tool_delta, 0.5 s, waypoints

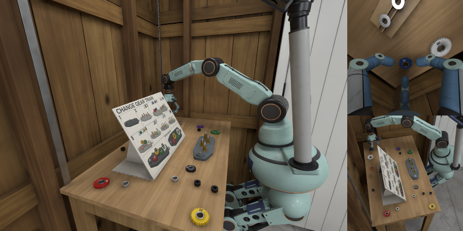R -39 334 1166, 0 100 -1, -100 0 -2, 49, tips 0 -33 133, 28 16 133, -28 16 133. Base. Camera 404, -1 29 96, 100 2 0

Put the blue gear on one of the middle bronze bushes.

R471519518499500511499t500500500i500500500m500500500
